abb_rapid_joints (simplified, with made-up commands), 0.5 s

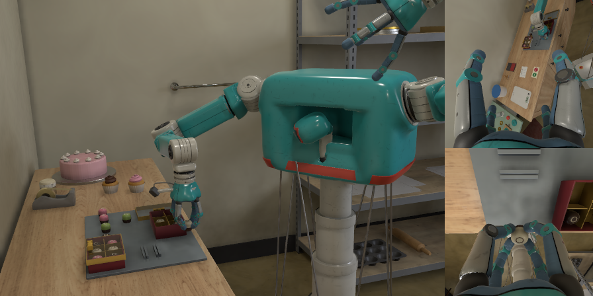R joints 41 52 -46 112 -114 97 48, 403 -265 81, -1 0 -100, -99 -16 1, 24, tips 0 -17 124, 19 0 123, 0 20 123, -19 0 123. L joints 84 62 -22 73 -62 96 -118, 497 255 579, 21 -79 -58, -97 -26 1, 126, tips 0 73 123, 73 0 123, 0 -73 123, -73 0 123. Torso joints 485. Base. Camera 1335 607 601, -76 -60 -23, -61 79 -3
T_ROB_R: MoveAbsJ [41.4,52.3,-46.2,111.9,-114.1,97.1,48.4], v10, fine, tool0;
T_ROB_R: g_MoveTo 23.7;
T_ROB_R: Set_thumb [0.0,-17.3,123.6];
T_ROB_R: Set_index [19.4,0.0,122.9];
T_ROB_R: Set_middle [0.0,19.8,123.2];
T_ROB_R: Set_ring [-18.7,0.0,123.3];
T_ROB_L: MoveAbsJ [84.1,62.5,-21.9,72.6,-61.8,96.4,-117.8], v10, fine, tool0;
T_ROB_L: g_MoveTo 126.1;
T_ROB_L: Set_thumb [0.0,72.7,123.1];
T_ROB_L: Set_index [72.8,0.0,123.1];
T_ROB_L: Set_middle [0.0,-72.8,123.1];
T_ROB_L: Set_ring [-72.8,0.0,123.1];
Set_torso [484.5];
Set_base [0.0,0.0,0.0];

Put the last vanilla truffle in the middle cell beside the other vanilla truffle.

T_ROB_R: MoveAbsJ [26.0,72.5,-38.3,122.4,-109.1,87.4,40.4], v300, fine, tool0;
T_ROB_R: g_MoveTo 9.1;
T_ROB_R: Set_thumb [0.0,-14.1,122.1];
T_ROB_R: Set_index [14.4,0.0,120.8];
T_ROB_R: Set_middle [0.0,13.8,120.9];
T_ROB_R: Set_ring [-13.7,0.0,121.2];
